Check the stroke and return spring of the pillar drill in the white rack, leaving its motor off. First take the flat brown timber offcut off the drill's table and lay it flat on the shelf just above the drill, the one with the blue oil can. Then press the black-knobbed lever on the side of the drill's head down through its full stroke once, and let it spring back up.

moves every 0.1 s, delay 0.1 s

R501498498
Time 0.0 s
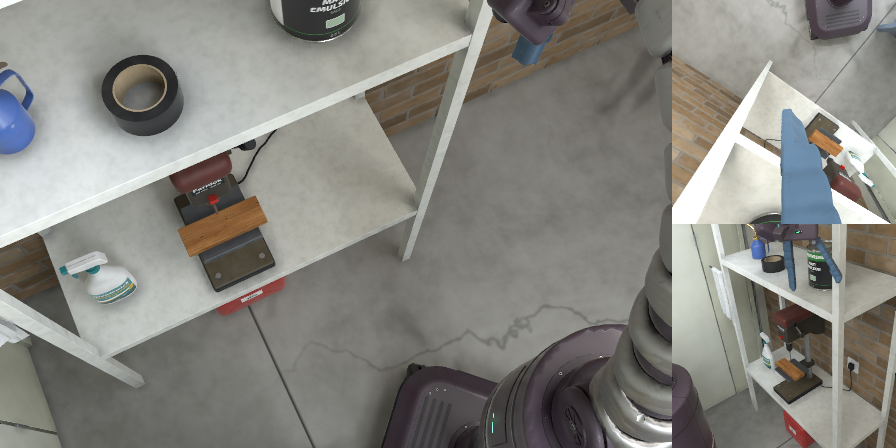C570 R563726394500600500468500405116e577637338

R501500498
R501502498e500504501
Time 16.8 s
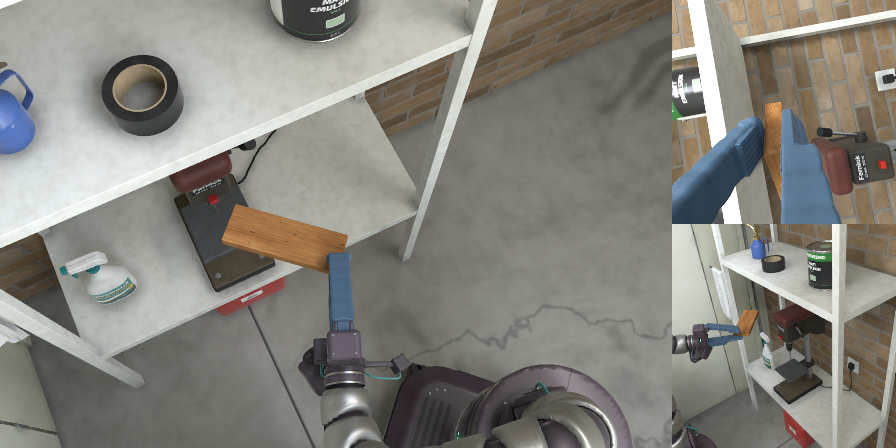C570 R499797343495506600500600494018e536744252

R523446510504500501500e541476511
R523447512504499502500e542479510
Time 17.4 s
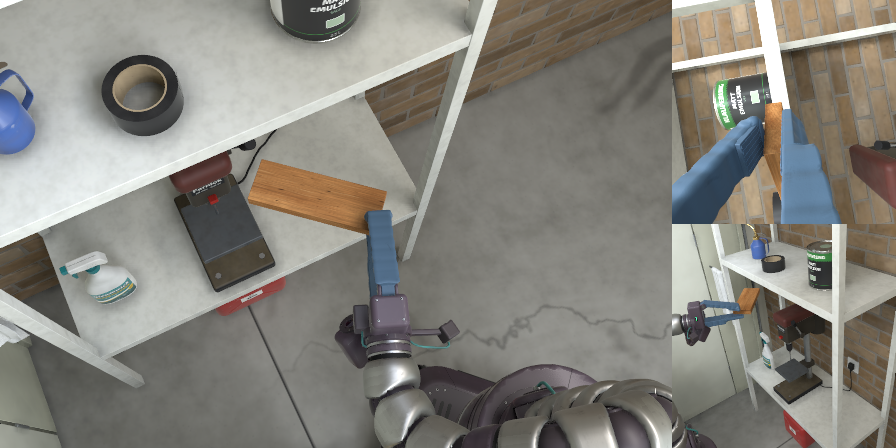C570 R514763350494504600500600496018e565728260

R499473537503502501500
R489487540503503501500e475502512
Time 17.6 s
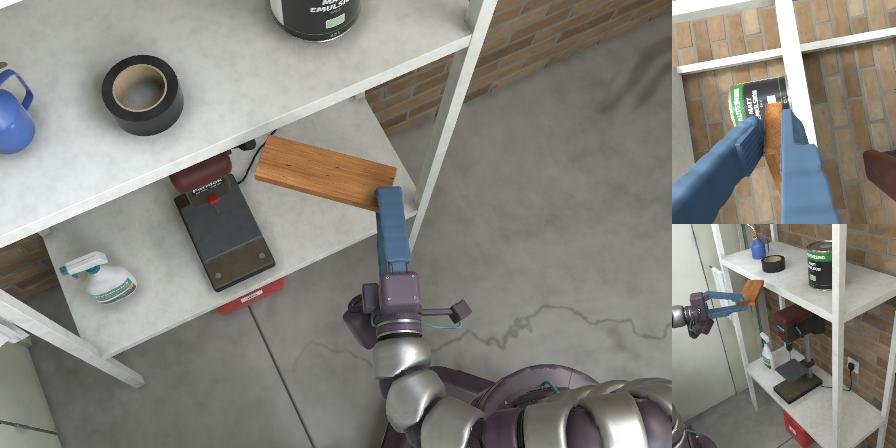C570 R516755357495502600500600498018e569725264

R484496540502503501500e465505514
R481502539502503500500
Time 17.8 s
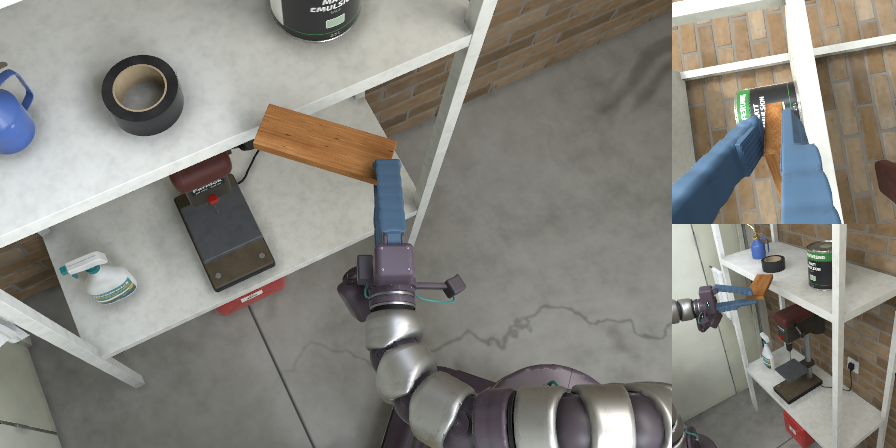C570 R514752366499502600500600498018e564725268

R481505539501503500500
R480506539501503501500
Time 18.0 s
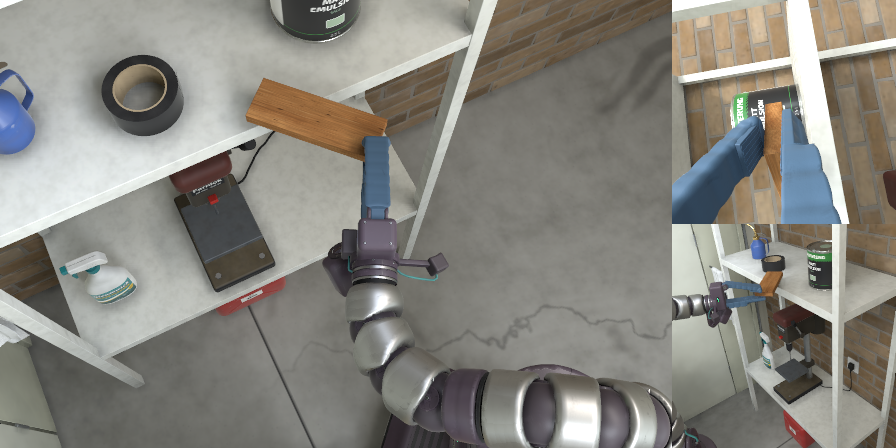C570 R511752375503501600500600499018e556726272

R481505537502502501500
R484504530502501501500
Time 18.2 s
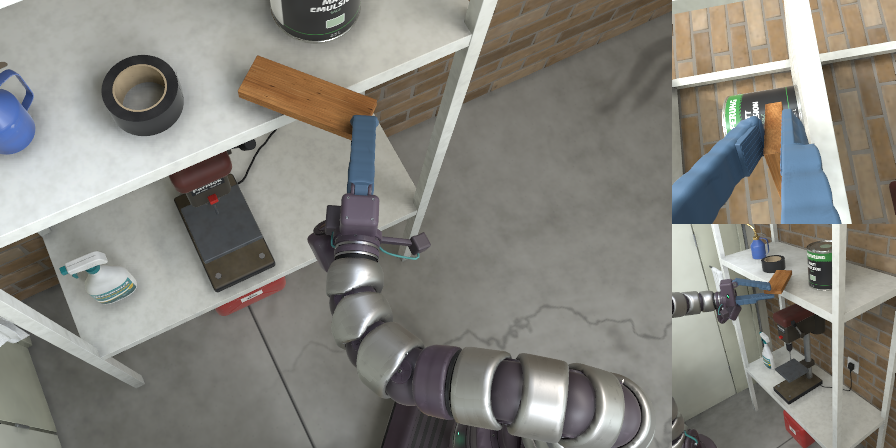C570 R507753384508502600500600498018e548727279

R490503521501500501500
R495501510501500500500
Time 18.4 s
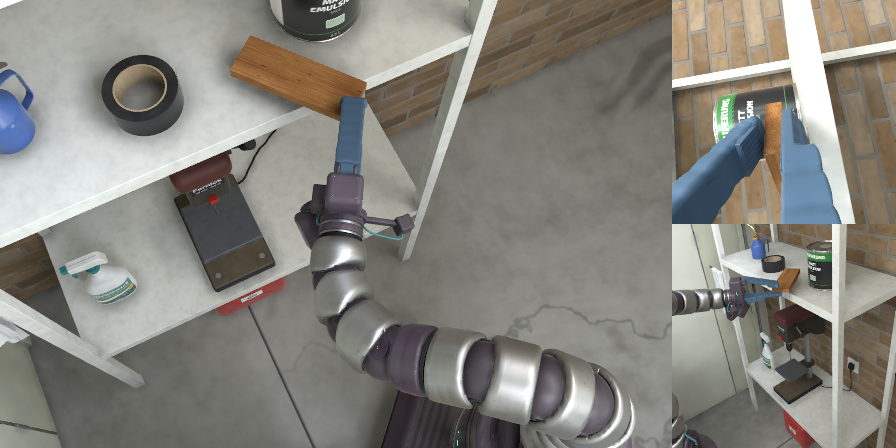C570 R503754391510501599500600499018e541729284

R499500502
R500499499
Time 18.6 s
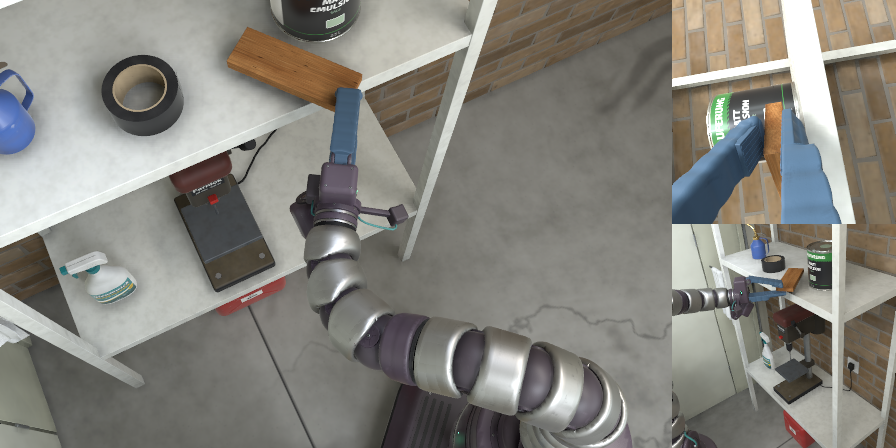C570 R502755394510501599500600499018e539730287

hold
hold
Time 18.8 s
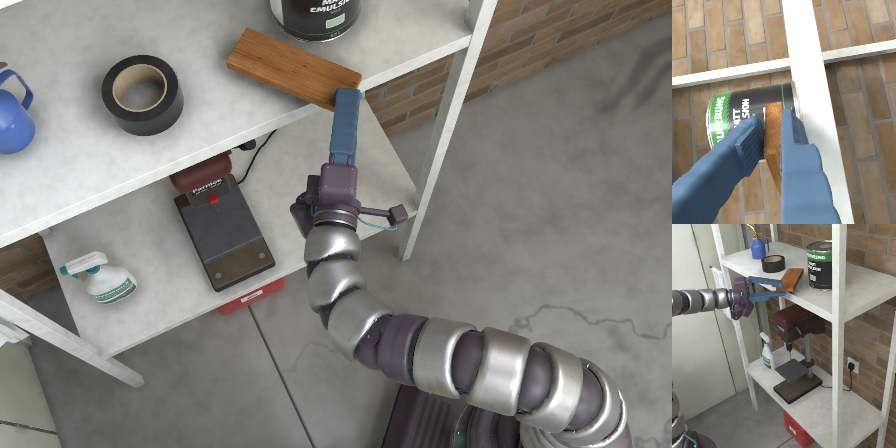C570 R502755394510500600500600500018e539730286

hold
R501499498
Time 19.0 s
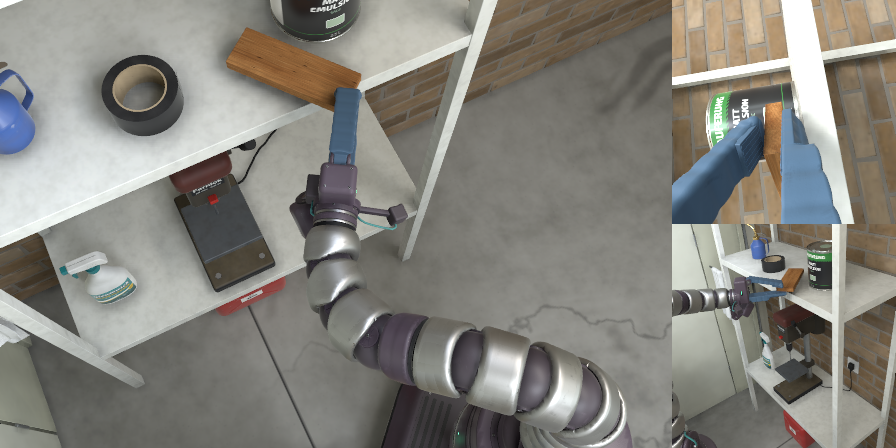C570 R502755394510500599500600500018e539730287

R500499498
hold
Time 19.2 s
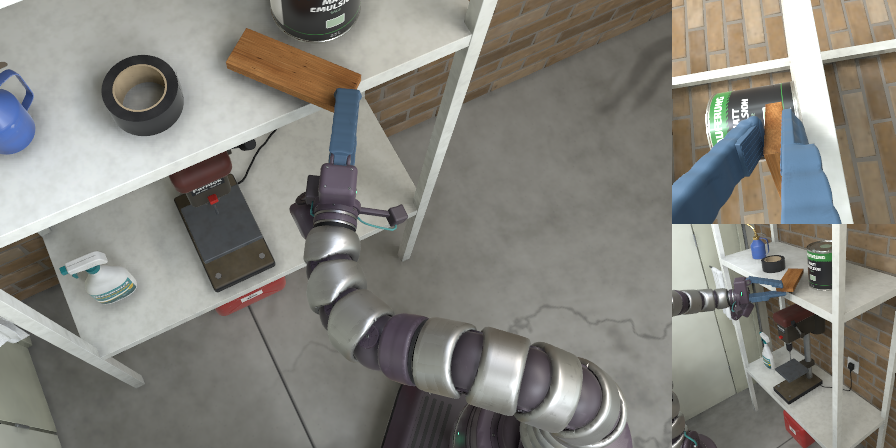C570 R502755394510500600500600500018e539730286

hold
hold
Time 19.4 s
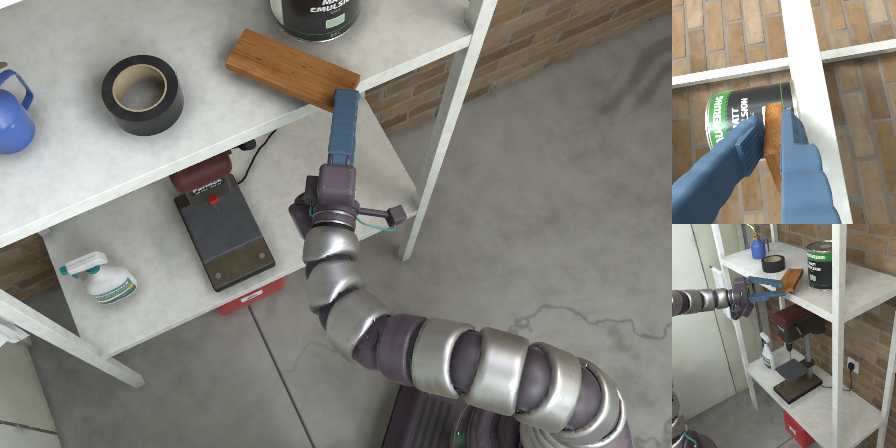C570 R502756394510500599500600500018e539731286

R501505500501500501500
R500511502
R500511502
